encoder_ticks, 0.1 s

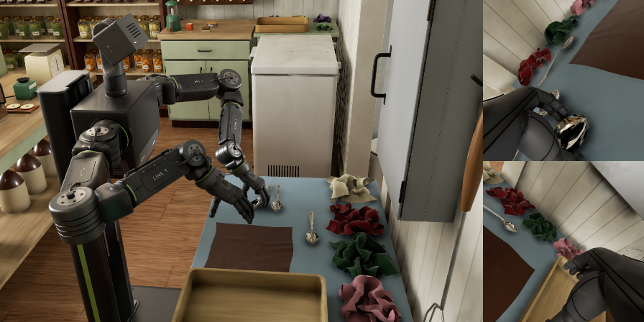R joints 87 81 -81 139 63 -75 61, 422 -266 983, 0 0 -100, 100 0 0, 81, tips 13 -10 103, 18 89 104, 3 90 105, -11 90 102, -24 88 86. L joints 87 43 -126 123 19 -55 96, 443 111 776, 3 -1 -100, -95 30 -3, 53, tips 12 -7 104, 20 -72 105, 6 -72 105, -8 -34 56, -18 -33 50. Torso joints 675. Base. Camera 596 -1253 1675, -13 87 -47, 99 13 -3
3038,2973,1130,3631,2761,1194,2741,81,13,-10,103,18,89,104,3,90,105,-11,90,102,-24,88,86,3033,2534,618,3444,2260,1421,3136,53,12,-7,104,20,-72,105,6,-72,105,-8,-34,56,-18,-33,50,675,0,0,2048

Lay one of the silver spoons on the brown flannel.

3038,2973,1130,3631,2761,1194,2741,81,13,-10,103,18,89,104,3,90,105,-11,90,102,-24,88,86,3026,2532,618,3440,2254,1422,3138,54,12,-6,104,20,-73,105,6,-73,105,-8,-34,56,-17,-33,49,675,0,0,2048
